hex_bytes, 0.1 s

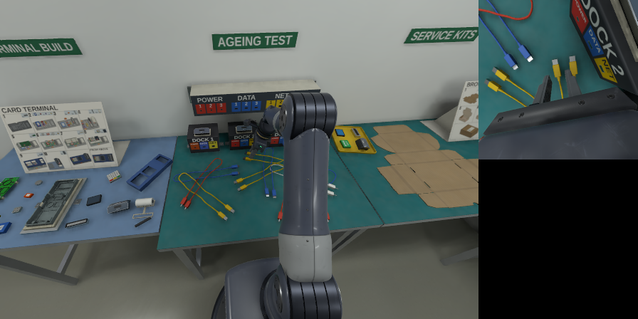R 60 609 606, -33 94 4, 13 1 99, 29. Base. Head -6 47. Camera 654, 0 73 68, 100 0 0

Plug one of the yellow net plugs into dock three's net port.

8097F48327E3810832BB8800800800800800
